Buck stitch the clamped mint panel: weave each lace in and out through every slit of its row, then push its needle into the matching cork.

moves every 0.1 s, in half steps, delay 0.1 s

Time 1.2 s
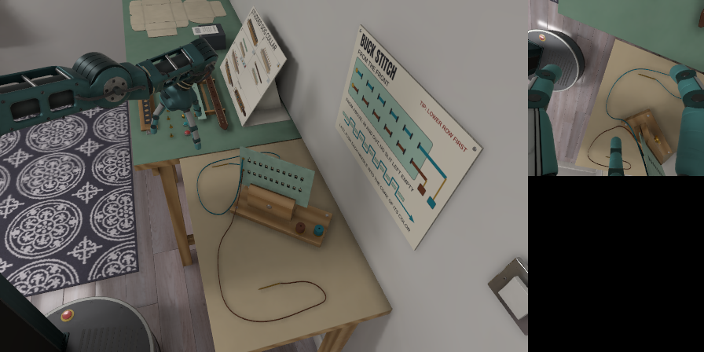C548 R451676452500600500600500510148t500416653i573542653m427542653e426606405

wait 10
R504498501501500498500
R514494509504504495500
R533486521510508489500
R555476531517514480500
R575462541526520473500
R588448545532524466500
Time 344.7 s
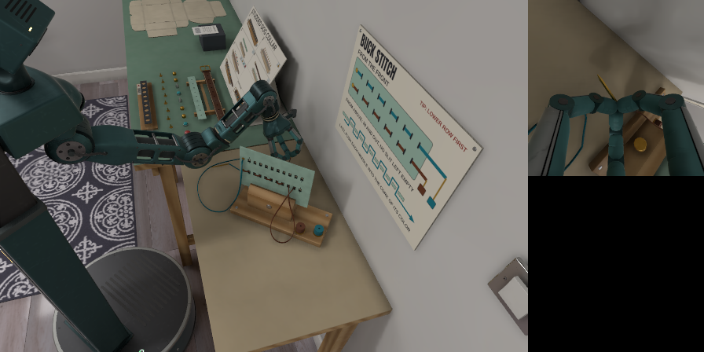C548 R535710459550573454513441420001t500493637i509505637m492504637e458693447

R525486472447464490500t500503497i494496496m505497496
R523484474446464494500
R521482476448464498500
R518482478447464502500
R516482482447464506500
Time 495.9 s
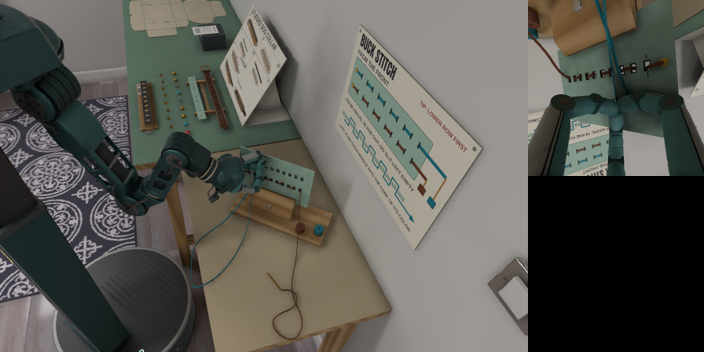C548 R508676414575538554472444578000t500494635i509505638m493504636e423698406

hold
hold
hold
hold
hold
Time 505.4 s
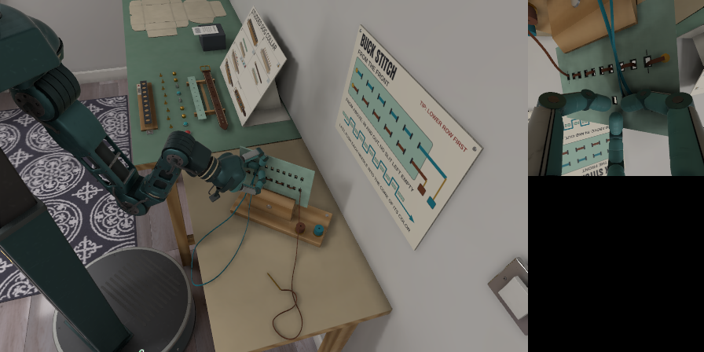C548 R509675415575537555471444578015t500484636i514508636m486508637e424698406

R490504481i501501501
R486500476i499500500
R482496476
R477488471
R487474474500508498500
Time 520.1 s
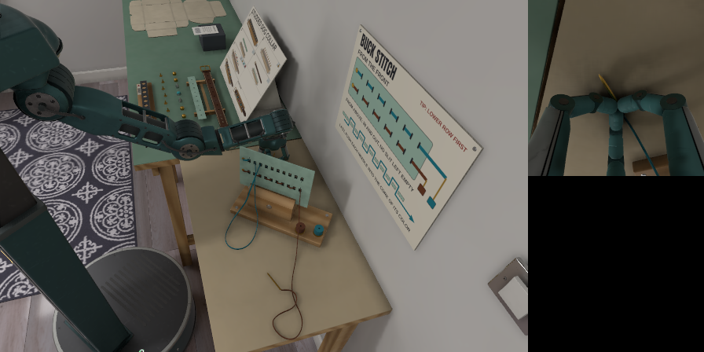C548 R517723467501600500523500403002t500493637i510506637m492504638e457669432

R500498498t500504496i492495495m506497495
R500482498i491495495m507496495
R502472502500496500500t500506497
R501474508498488498500t500506496i490494494m508495494
R505480511497478494500
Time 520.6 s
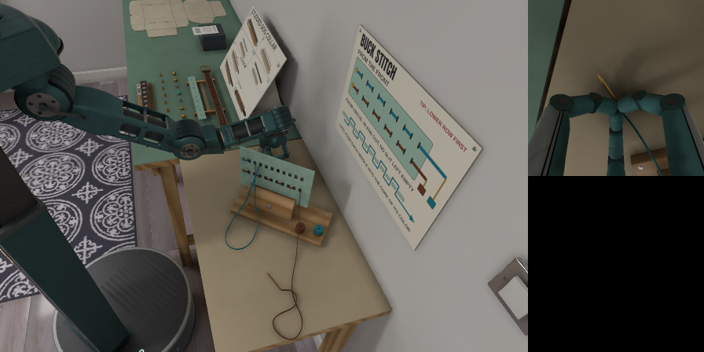C548 R517719467501600500525500403002t500493637i510506637m493504637e458669432

R511484511493468487500t500507494i488493492m509495492
R517484510488458483500
R523484507484452480500t500508494i487493491m510494491
R532482501482448476500
R535484496480446476500t500509493i486492490m512493490
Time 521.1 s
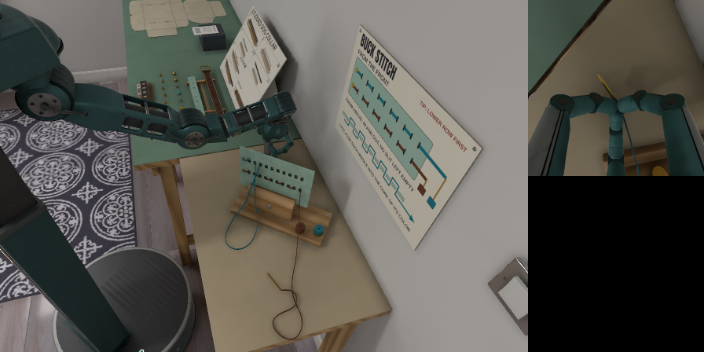C548 R522715469516598493556485419001t500493637i510506637m493504637e460663437

R537484494478444478500
R537482494478444478500t500510492i485491489m513493489
R535480492478444480500i484491488m513492488
R531480489476444483500
R529480489473442485500t500511491i483490487m514492487
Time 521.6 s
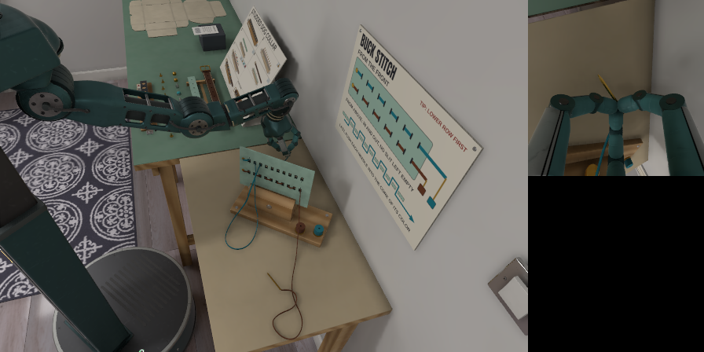C548 R533710466541591490582458461001t500493637i510506637m493504637e462657442

R525482489473444489500t500511490i482490486m515491486
R521482488473444491500
R519480488470444495500t500512489i481489484m516491484
R516482486468444499500
R512482485468444501500
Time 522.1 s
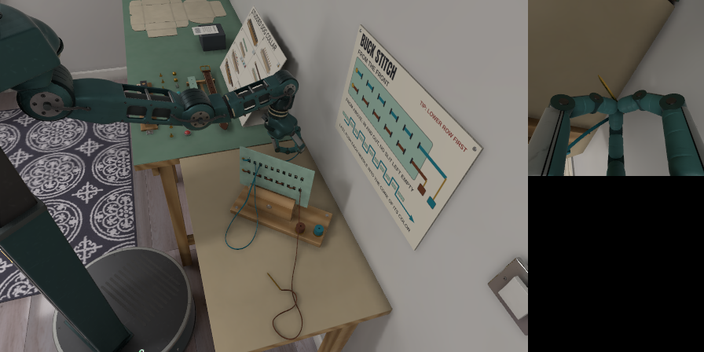C548 R539705463553585492584449519001t500493637i510506637m493504637e463653445

R508484483467446505500
R504484480465448506500
R503484476463450510500
R497488474460450514500
R495484471460452516500
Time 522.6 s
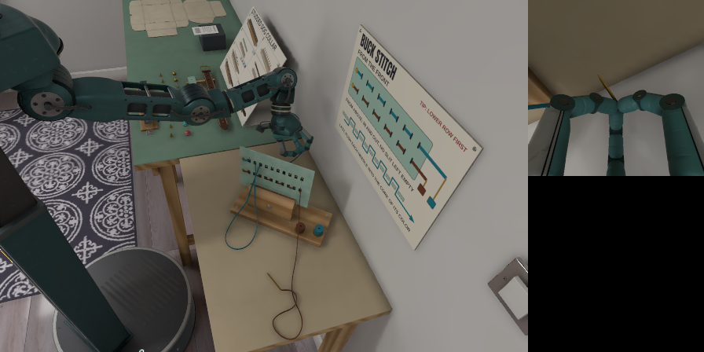C548 R541701457551586491564469570001t500493637i510506637m493504637e463650447

R489486469460456518500
R487484466457458522500
R484482464455460523500
R482478460455464525500
R476480457453468527500
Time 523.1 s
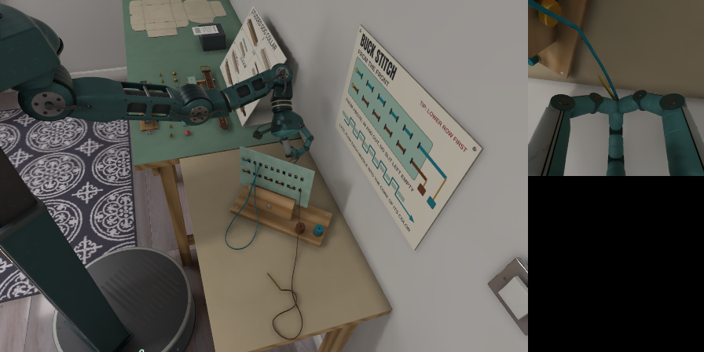C548 R537696448540588476532511594001t500493637i510506637m493504637e461652449

R472478457451470529500
R468476458450472531500
R464476458450476531500
R460478458451480529500
R456482463455482525500
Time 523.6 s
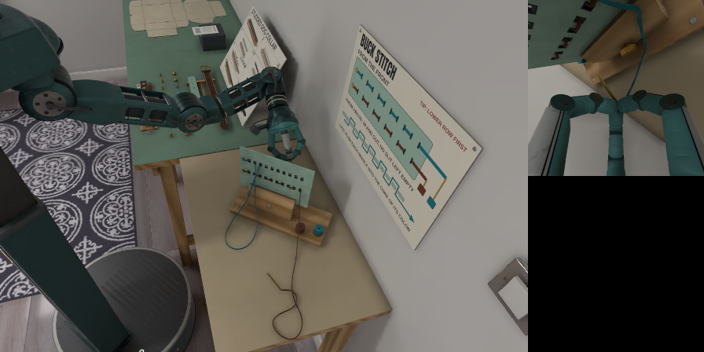C548 R529689435526580447499556583001t500493637i510506637m493504637e457659450

R453490469462486520500
R456498475470490515500
R464502482479492508500
R475502489487494505500
R488502495494498501500
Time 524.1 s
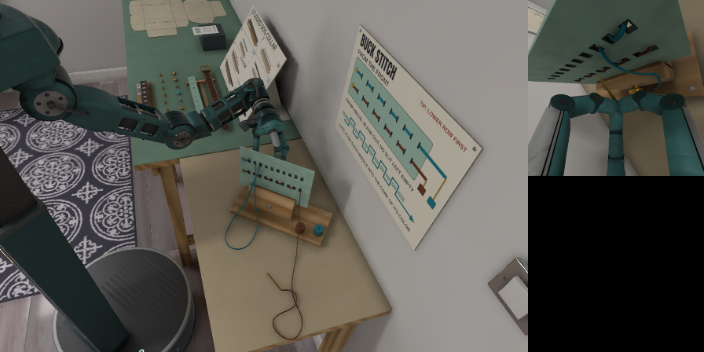C548 R518687428523566429481575564001t500493637i510506637m493504637e447674448

R498502498
hold
hold
hold
R499492492500498500500
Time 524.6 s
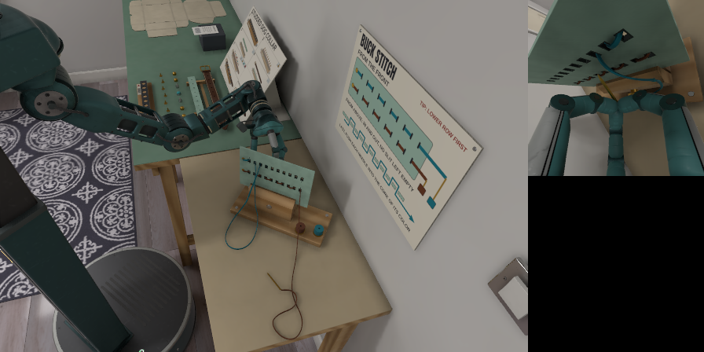C548 R517688428523565428481576562001t500493637i510506637m493504637e445676447

R500488484
R498488482
R498488486
R495490489
R495490491
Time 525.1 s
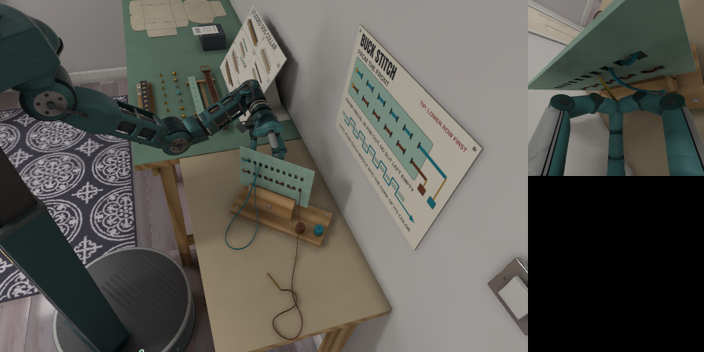C548 R517685424523565428480576562001t500493637i510506637m493504637e445677445

R495490487498500502500
R495490487496500502500
R495490487496500502500
R495490487496500504500
R495492489494500503500
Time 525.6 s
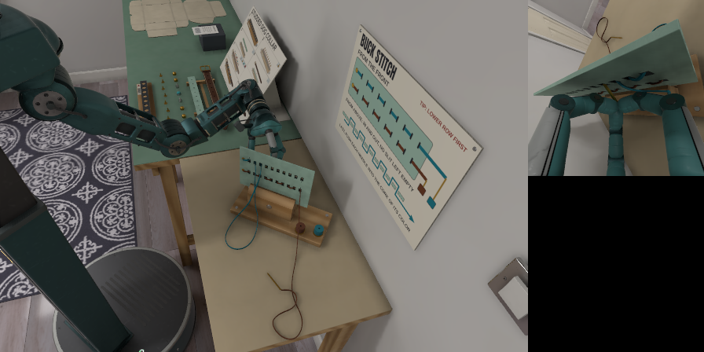C548 R516682421522564426479577560001t500493637i510506637m493504637e444679444

R497496492492500503500
R498500496489500505500
R500504498487500507500
R500504498487500507500
R500502498489500505500
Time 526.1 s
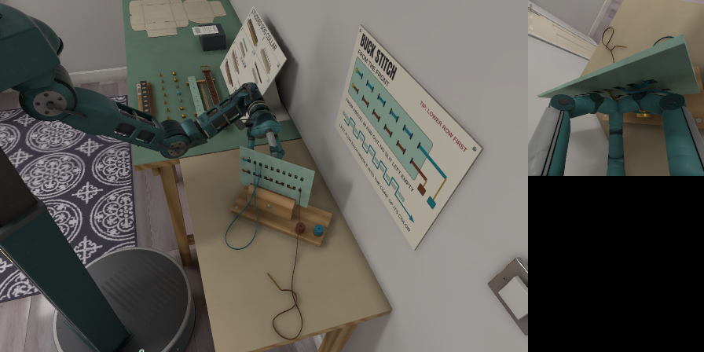C548 R515681420520558421476581553001t500493637i510506637m493504637e444679444

hold
R500502496
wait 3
Rt500509492i484491489m513493489
Rt500507494i487492492m510494492
R500506498t500505496i489494494m508496494
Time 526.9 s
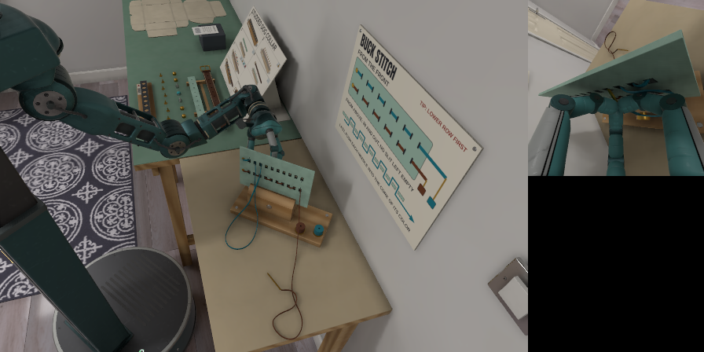C548 R515681420519555419475583550001t500493637i510506637m493504637e443679444

R502510498t500504496i491495495m506497495
R504514500t500503497i492495496m505497496
R506518505i493496497m504498497
R507522509t500502498i494496498
R509528511m503498498
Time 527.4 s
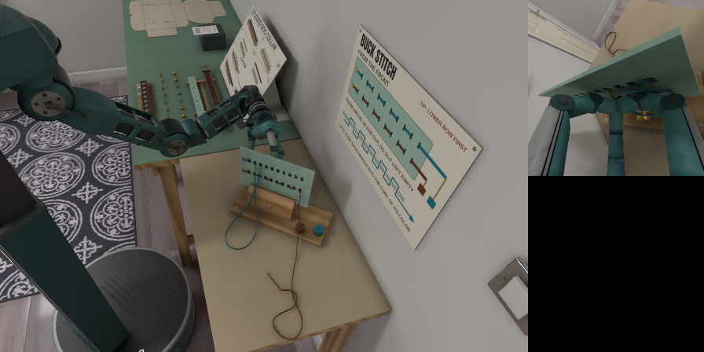C548 R515682420519555418475583550001t500493637i510506637m493504637e444679444

R509530513i494497498m502499498
R509530513
R507524509
Rt500503498i496498498
Rt500502499
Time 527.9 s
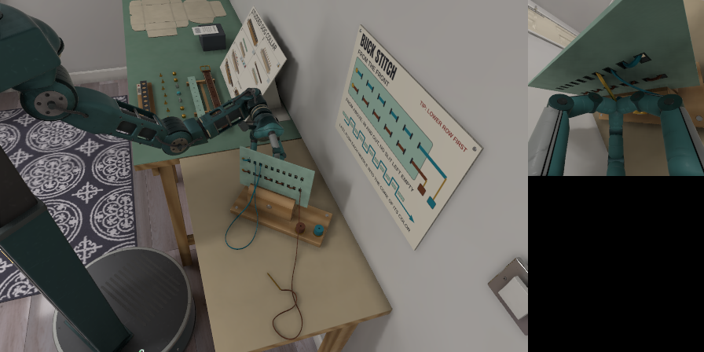C548 R517686423518555419474583550000t500492637i508504637m493504636e444678446

Rm501499499
hold
hold
hold
R500490502
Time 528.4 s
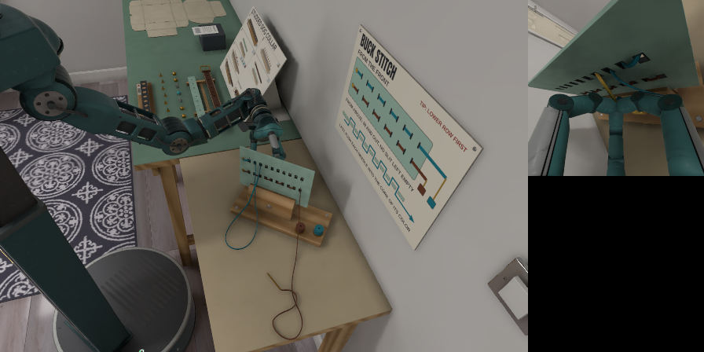C548 R516686422519555419474583550000t500492637i508504637m493504636e444678446

R500478502t500503498i496498497m503498498
R498472500
R496474496t500504498i495497497m504498497
R495478491m505497497
R495482491
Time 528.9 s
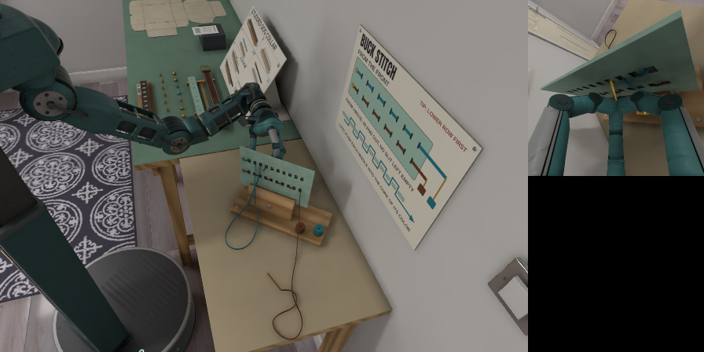C548 R516681422519555419474583550000t500492637i508504637m493504636e445677446

R497486494t500504497i494497496
R497490494
R497490494
R496490496m505497496
R498490496t500505497
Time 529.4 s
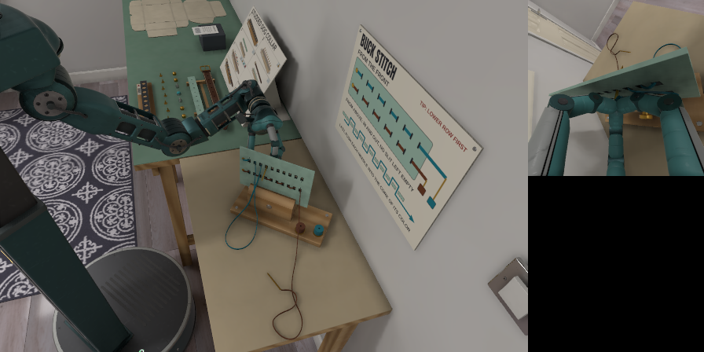C548 R515677420519555419474583550000t500492637i508504637m494504636e444678445

R496490496i493496495m506497496
R496490496t500506496i492496494m506496495
R498490496m507496495
hold
hold
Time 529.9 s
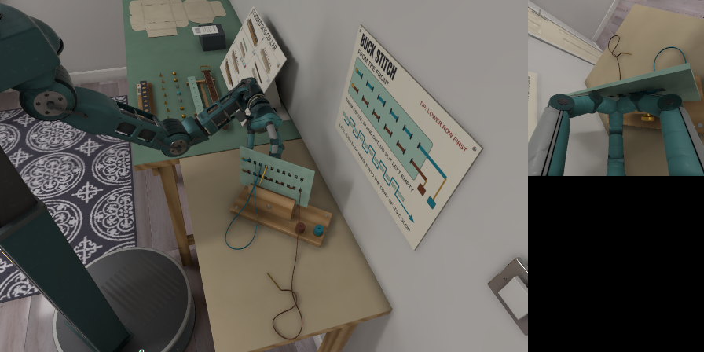C548 R514675419519555419474583550000t500493637i508504637m494503636e444678445

hold
hold
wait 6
Rt500503497i495497495m504498496
Rt500497499i501501498m497502499
Rt500492500i506503499m493504500
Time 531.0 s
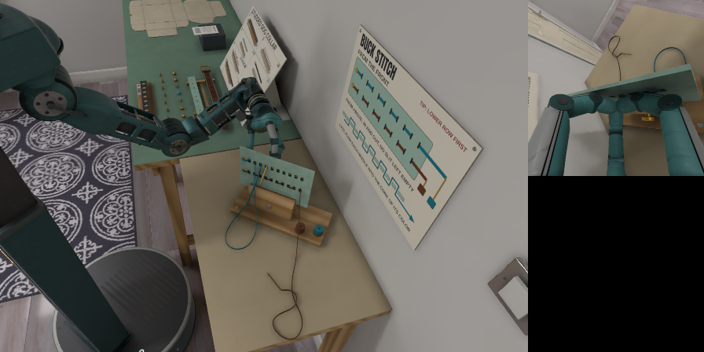C548 R514675419518555419474583550000t500492636i508504637m494504636e444678445

Rt500492500i507504500m493504500
Ri507504501m495503501
Rt500498500i507504502
hold
Ri505503502
Ri505503503
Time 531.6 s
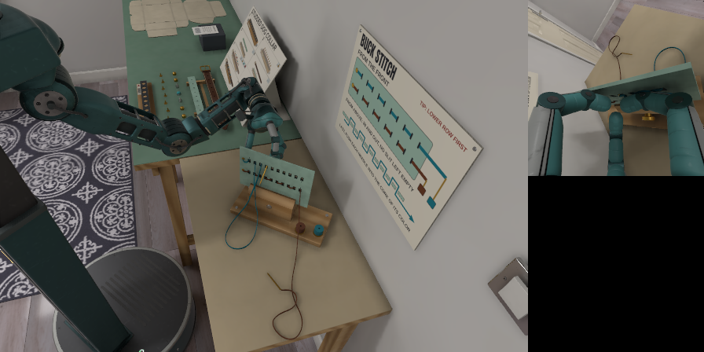C548 R515675419518555419475583550015t500484636i513508635m487508636e445678445

hold
R500502504
R503502512i504502503
R506502521
R507498525i499500500
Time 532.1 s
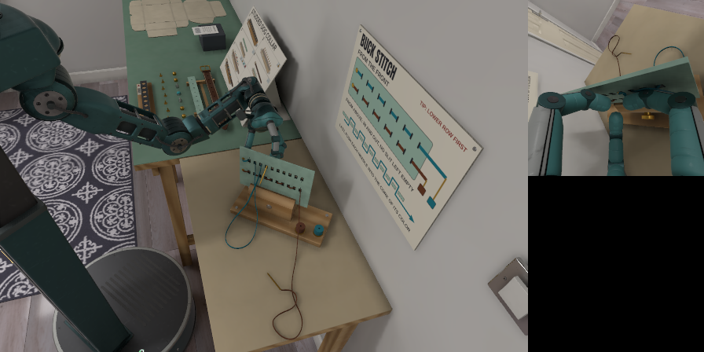C548 R515675421518555419475583550018t500484636i517510638m487508636e445677445

R507492531i497498498
R506484535504500498500
R520476518513504493500
R539472494523508488500
R557466472536514484500
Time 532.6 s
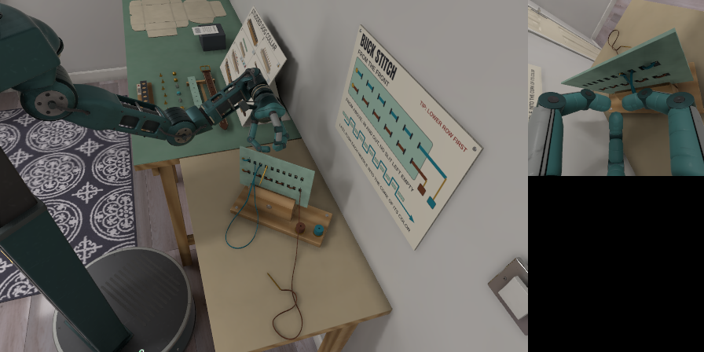C548 R518672428519558421477581554016t500484636i515509637m486508636e449671450

R568462463546516481500
R573462455551518475500
R572466451553520473500
R564472448555522474500
R558478448557524474500
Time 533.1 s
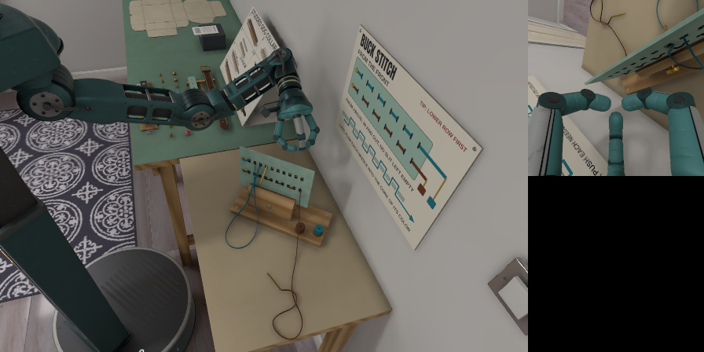C548 R535664419522581446501555584016t500484636i515509636m486508636e465650443

R551488451557524476500
R545496455555524476500
R539502458555526476500
R532506461555530478500
R526512465554530482500
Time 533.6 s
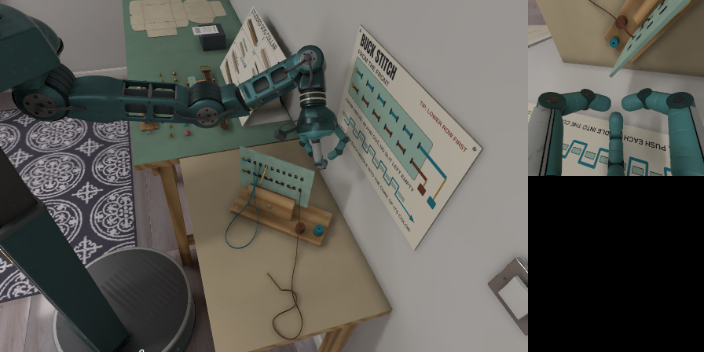C548 R549662407534593485530504595016t500484636i515509636m486508636e474634425

R523514468554532484500
R519518472554534486500
R517518474554534486500
R512522477553534490500
R508522479553536492500
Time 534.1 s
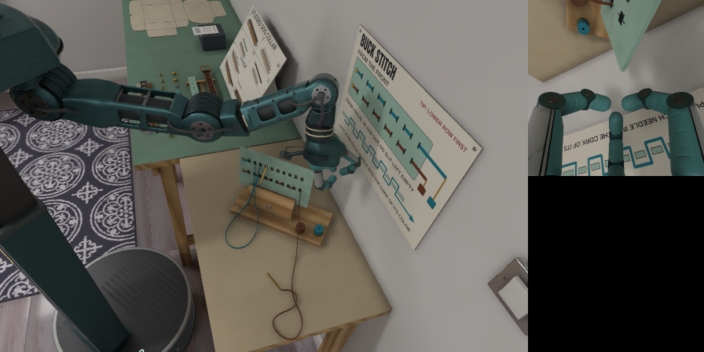C548 R555666399549585517554455571016t500484636i515509636m486508636e475631407

R504520478555538494500
R502522480555538498500
R498522482554536500500
R496522483554536502500
R492524483554536506500
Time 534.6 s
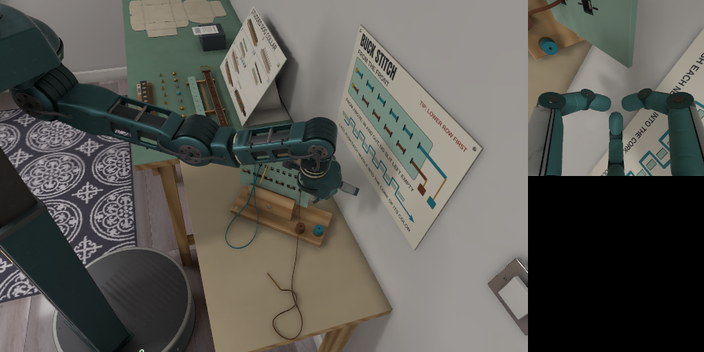C548 R557671394562569537568429520016t500484636i515509636m486508636e471635393

R490522485553536508500
R486522484553534510500
R483522486553532512500
R479522490555532514500
R477520492557530516500
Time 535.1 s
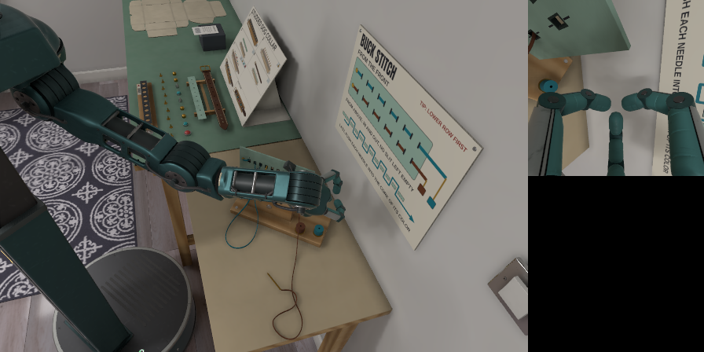C548 R554677390571554545570439462016t500484636i515509636m486508636e466645383

R473520493556526518500
R468520495556524520500
R464520498556522522500
R462518502558518522500
R459516506558514524500
